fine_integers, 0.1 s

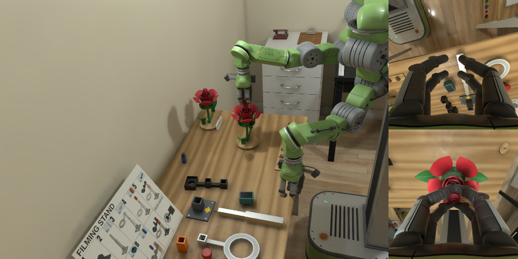R 551 34 254, -1 0 -100, 6 -100 0, 0, tips 18 -4 146, 18 6 147, -18 6 146, -18 -4 146. L 282 496 165, 0 0 -100, 26 96 0, 18, tips 18 17 147, 18 -17 146, -18 -17 147, -18 17 147. Base. Camera 197 1406 1094, 35 -75 -56, -93 -33 -14
55093,3427,25406,31392,1002,-166,0,1846,-405,14612,1842,551,14690,-1842,563,14563,-1843,-407,14615,28205,49586,16467,-4157,-31132,37,1833,1829,1700,14668,1842,-1732,14640,-1842,-1733,14662,-1842,1728,14662,0,0,0

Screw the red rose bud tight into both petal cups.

55121,3432,24927,31414,997,-116,0,1829,1890,13263,1842,-2848,12398,-1842,-2526,12570,-1842,2809,12450,28177,49617,16455,-4155,-31136,43,1774,1821,1662,14698,1842,-1722,14645,-1842,-1725,14667,-1842,1719,14667,6,-5,0
